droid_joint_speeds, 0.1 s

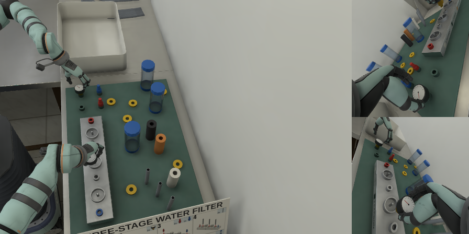R joints 89 99 -66 125 112 -60 34, 479 -253 136, 0 1 -100, 83 56 1, 33, tips 13 16 104, 19 63 106, 4 61 105. L joints 84 71 -60 125 91 -75 65, 495 126 89, 0 0 -100, -83 56 0, 50, tips 13 -8 104, 18 -70 105, 4 -71 105. Torso joints 169. Base. Camera 489 -687 985, 31 49 -81, 92 -36 14

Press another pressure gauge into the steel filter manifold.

[-0.25, 0.18, -0.06, -0.10, 0.07, 0.29, -0.51, 0.77, 0.000, 0.000, 0.000, 0.000, 0.000, 0.000, 0.000, 0.000, 0.000, 0.00, 0.00, 0.00, 0.00, 0.00, 0.00, 0.00, 0.37, 0.000, 0.000, 0.000, 0.000, 0.000, 0.000, 0.000, 0.000, 0.000, 0.000, 0.000, 0.000, 0.00]
